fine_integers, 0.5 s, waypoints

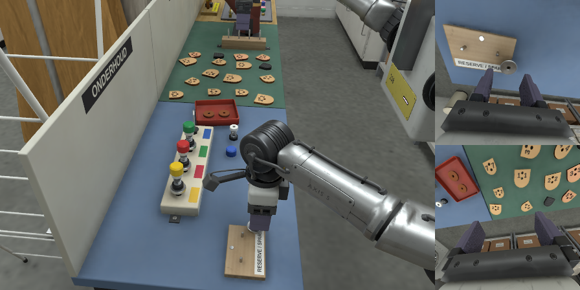R 528 -227 242, 0 0 -100, 0 -100 0, 94. L 457 407 61, -1 0 -100, 0 -100 0, 51. Camera 497 900 608, 8 -79 -61, -99 -10 1
52839,-22744,24208,31415,-11,6,9400,45650,40712,6097,31381,67,-81,5110

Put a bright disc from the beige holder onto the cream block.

52838,-22765,24213,31414,-11,6,9400,45538,40592,2643,31383,74,-83,5110
